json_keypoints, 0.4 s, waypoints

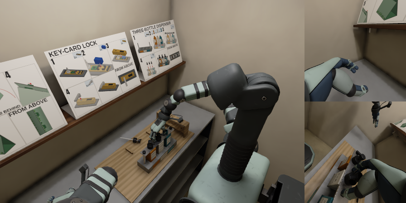R 450 -167 153, -2 -7 -100, 25 96 -7, 51, tips 13 4 105, 20 67 105, 5 67 105, -8 34 55. L 495 341 227, 75 -17 -64, -21 -98 1, 47, tips 12 -9 104, 20 -69 105, 6 -69 105, -8 -34 55. Base. Camera 19 384 866, 54 -63 -56, -76 -65 -1
{"right": {"points": [452.8, -158.3, 272.5, 441.1, -200.6, 155.4, 459.0, -132.4, 150.3], "thumb": [12.7, 3.7, 104.7], "index": [20.1, 66.6, 105.1], "middle": [5.4, 67.3, 105.0], "ring": [-8.1, 34.0, 55.1]}, "left": {"points": [404.5, 360.8, 303.3, 487.8, 308.3, 227.0, 501.6, 373.6, 226.4], "thumb": [12.2, -9.2, 104.3], "index": [19.6, -68.7, 105.4], "middle": [5.7, -68.6, 105.3], "ring": [-8.3, -34.0, 55.5]}, "base": [0.0, 0.0, 0.000]}

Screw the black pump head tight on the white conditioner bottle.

{"right": {"points": [453.9, -157.4, 272.5, 442.4, -197.5, 155.2, 459.2, -133.6, 150.4], "thumb": [12.7, 6.4, 104.8], "index": [20.1, 66.2, 105.3], "middle": [5.4, 66.2, 105.5], "ring": [-8.1, 34.0, 55.2]}, "left": {"points": [405.3, 361.6, 302.6, 488.5, 308.8, 226.3, 502.5, 374.6, 225.6], "thumb": [12.2, -9.3, 104.4], "index": [19.6, -68.8, 105.4], "ring": [-8.3, -34.0, 54.9]}, "base": [0.0, -0.2, 0.000]}
